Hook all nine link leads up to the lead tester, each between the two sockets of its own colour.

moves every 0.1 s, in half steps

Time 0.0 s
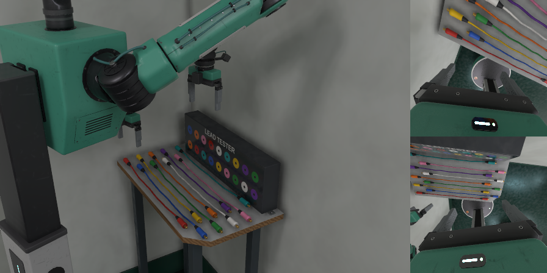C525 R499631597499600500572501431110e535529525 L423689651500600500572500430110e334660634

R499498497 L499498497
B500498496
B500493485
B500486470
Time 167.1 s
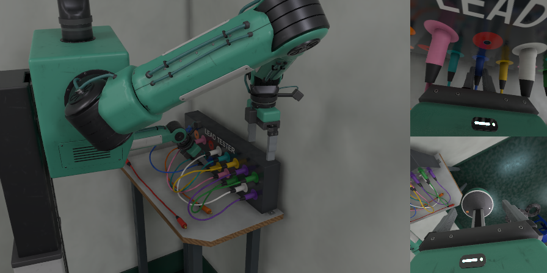C525 R536631513499600500530501405110e534529432 L501716656552579531551501414018e387670599

L496498499
hold
L499496497
hold
hold
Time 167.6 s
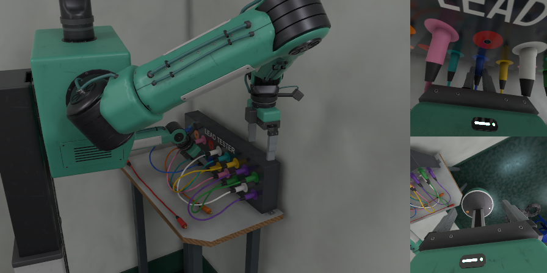C525 R536630513499600500530501405110e534529432 L500716656553578532551501414018e386670598

hold
L496496499500500500512
hold
hold
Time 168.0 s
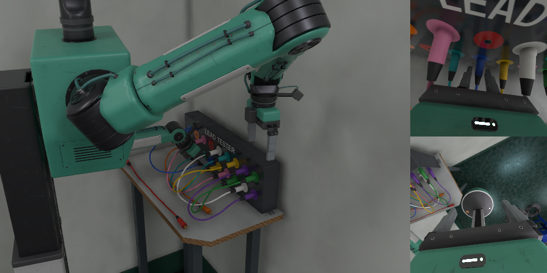C525 R536630513499600500530501405110e534529432 L500716656553579532551501414030e386669598

hold
L497488495
L494466492501502498500
L482434490501494498500
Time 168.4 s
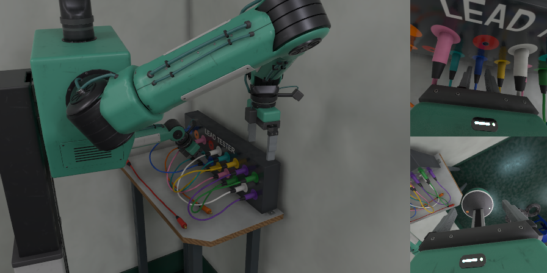C525 R536631513499600500530501405110e534529432 L499711655554578532551501414030e385669598

L462400488500480500500
L437390495500462500500
L414402509500446500500
L390434524500436500500
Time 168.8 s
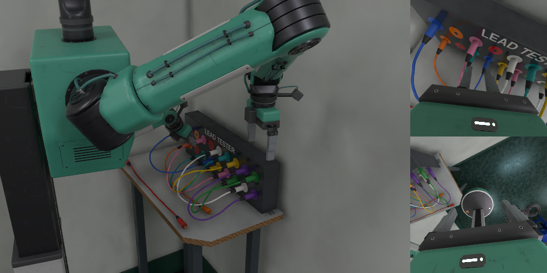C525 R536630513499600500530501405110e534529432 L485691655542578546574500433030e381670590

L369466539500436500500
L357494543499438502500
L352510546501440503500
L354520545502442501500
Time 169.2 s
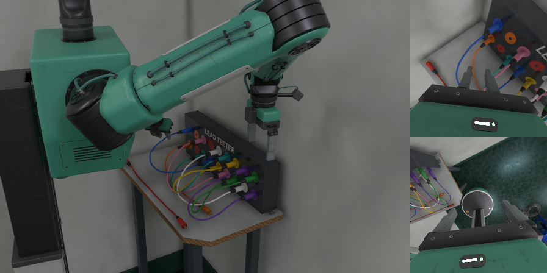C525 R536630513499600500530501405110e534529432 L459689663521578558594500467030e376671576

L357526543500444500500
L362540545499442502500
L372560548499438502500e523510472
L389578547501436503500e543514484
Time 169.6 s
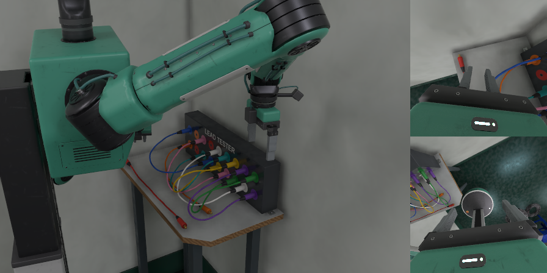C525 R536630512499600500530501405110e534529432 L428700674492579561599500514030e376672567

L405588544501436503500e558518497
L426582536500446500500
L451560524500462500500
L471536512500478500500
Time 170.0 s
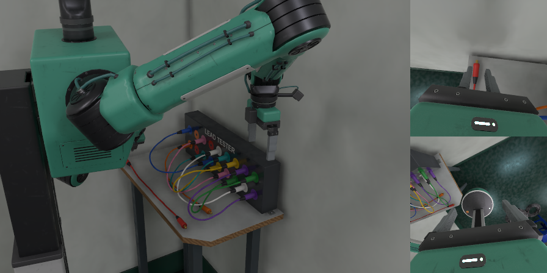C525 R536631513499600500530501405110e534529432 L415714681472579555589500545030e386675568

L489514503500490500500
hold
hold
hold
L498518499
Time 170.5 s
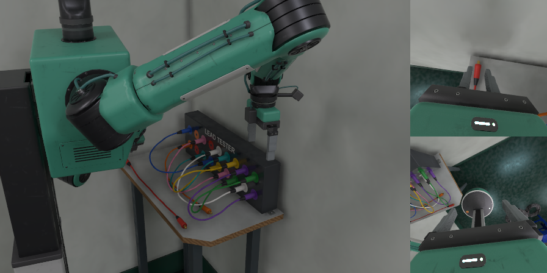C525 R536630513499600500530501405110e534529432 L413716682470579554587500549030e388675568

L498538499502498501500
L498550499
L501554498
L499544497
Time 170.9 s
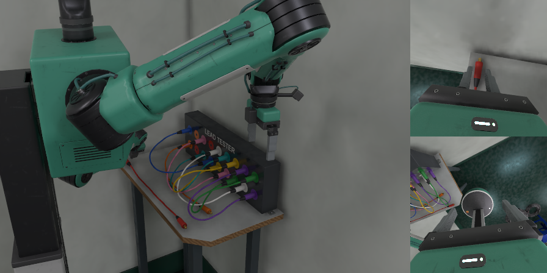C525 R536630513499600500530501405110e534529432 L413726682469578554587500550030e390676568

L499528497
L499514497
hold
hold
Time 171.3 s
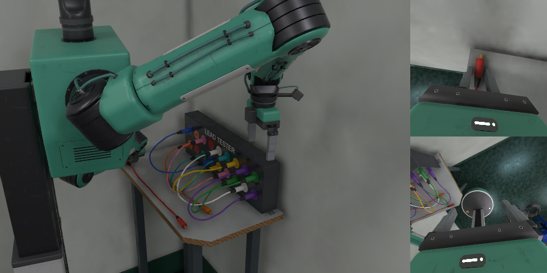C525 R536630513499600500530501405110e534529432 L413730682469578554587500550030e391676568

L498500499500500500470
hold
hold
hold
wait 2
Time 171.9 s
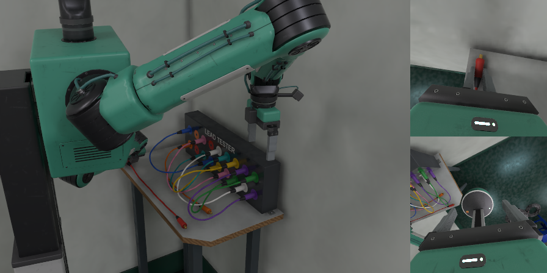C525 R536631513499600500530501405110e534529432 L414730682469578554587500550018e391676568

L504482493497508501500
L515462486497518501500e469494492
L532430478500534500500e446486485
L545404470501548498500e429480484
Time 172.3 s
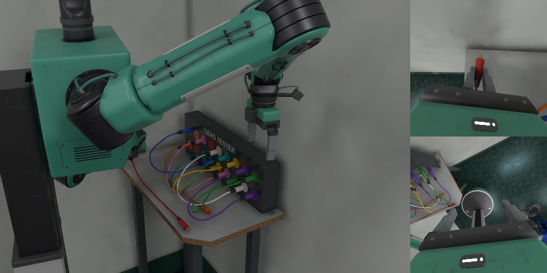C525 R536630513499600500530500405110e534529432 L417722679476578557593501537018e384674566

L553392464501556498500e422474495
L559392464500560500500e421472513
L571400466498562499500e429472532
L585414468498562499500e443472547
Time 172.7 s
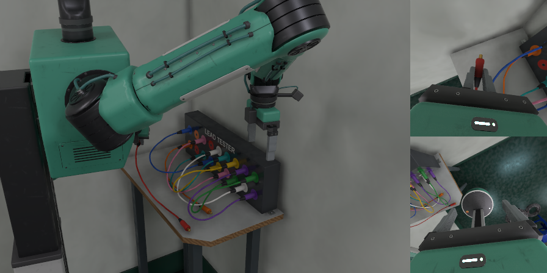C525 R536630512499600500530501405110e534529432 L432698671506579561599501490018e368669567

L604440476500562500500e467478565
L620466485500562500500e489486582
L632490501499562497500e508490601
L631510518499562497500e521486615
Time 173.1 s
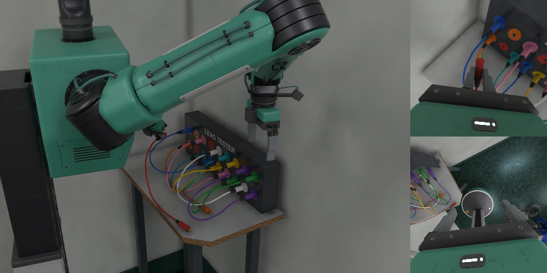C525 R536631513499600500530501405110e534529432 L458693669532579553585501448018e365665583

L616540532498562499500
L599564539498560499500
L575584542499552497500
L553594539501542498500
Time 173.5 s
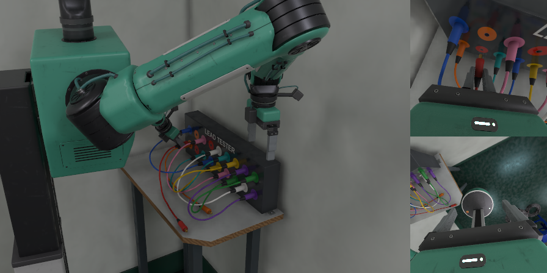C525 R536630513499600500530500405110e534529432 L477708677550579535557500418018e369660606

L531578528501526498500
L516550517501512498500
L506524508
hold
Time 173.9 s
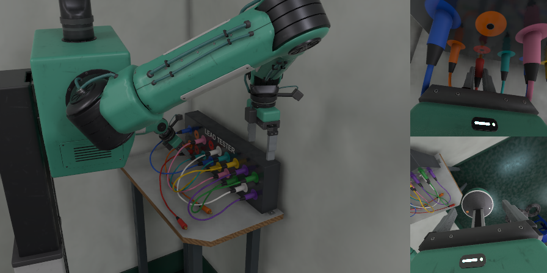C525 R536630513499600500530501405110e534529432 L481718680553579531550500413018e374658613

hold
hold
L500496500500502500500
L504496501
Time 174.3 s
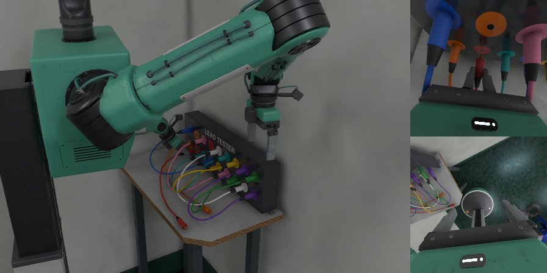C525 R536630513499600500530500405110e534529432 L481718681553579530549500413018e374658613

L508494502503502499500
L511494505
L515494507
L516494509
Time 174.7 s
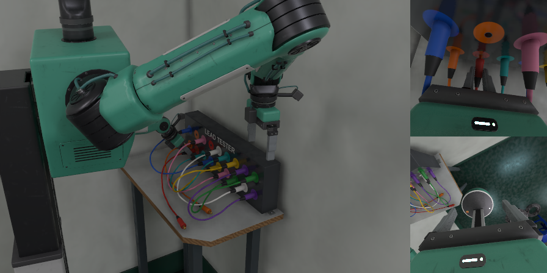C525 R536630513499600500530500405110e534529432 L483717682554578531549501413018e376658615

L518496510
L522496511501500498500
L522496511
L521498513
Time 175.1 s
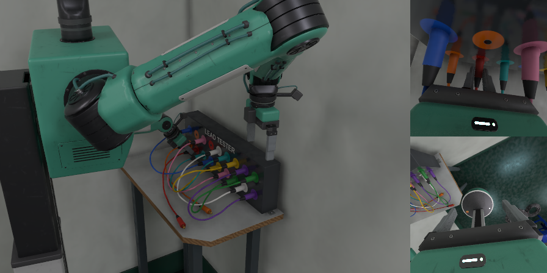C525 R535630513499600500530501405110e534529432 L486717683554579530549500413018e379659616

L518498510
hold
hold
L511498505
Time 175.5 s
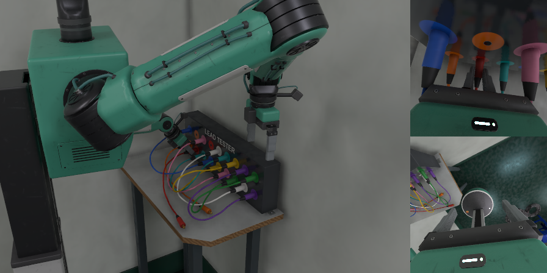C525 R536630512499600500530501405110e534529432 L486717683553579530549500413018e380659617

L505498504
L500498500
L497496497
hold
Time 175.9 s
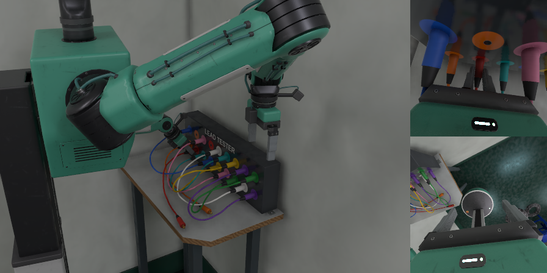C525 R536631513499600500530500405110e534529432 L486717683554579531549501413018e379659616

hold
L499496497
hold
L499496497501500498512
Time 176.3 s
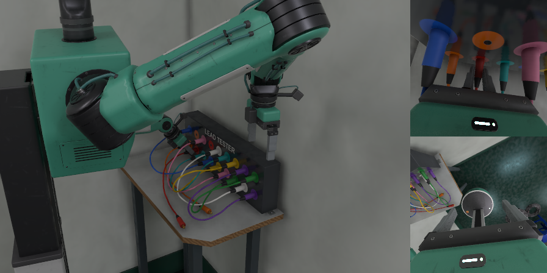C525 R536630513499600500530501405110e534529432 L486717683554578531549500413019e378659616

hold
hold
hold
L497496497
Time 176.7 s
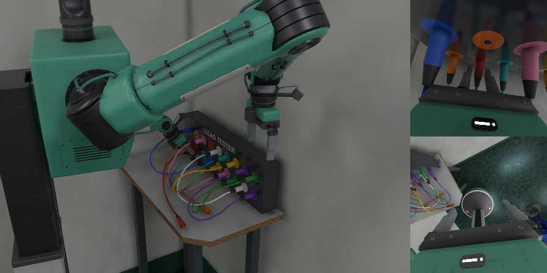C525 R536630513499600500530501405110e534529432 L486717683555578531549500413030e378659616

L493480496
L490458493
L479426485502508501500
L467404473503518503500
